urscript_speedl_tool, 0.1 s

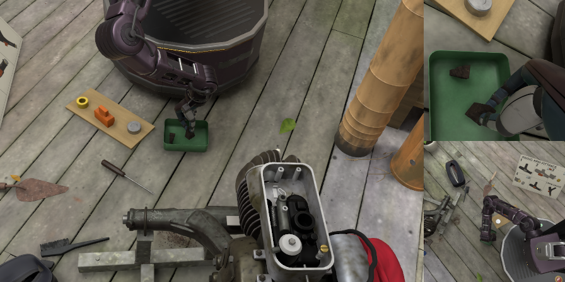R 43 1004 888, 28 93 -25, -69 38 62, 1, tips 12 29 104, 14 48 106, 6 37 53, -8 34 48, -18 33 44. Base. Camera 1041, 8 76 64, 99 -11 0

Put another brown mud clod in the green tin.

speedl(in_tool([0.000, 0.000, 0.000, 0.00, 0.00, 0.00]), a=5)
rq_move(249)
set_thumb([-0.003, -0.032, 0.005])
set_index([-0.007, 0.032, 0.006])
set_middle([0.000, 0.000, 0.000])
set_ring([0.000, 0.000, 0.000])
set_little([-0.002, -0.015, -0.001])
set_base([0.000, 0.000, 0.00])
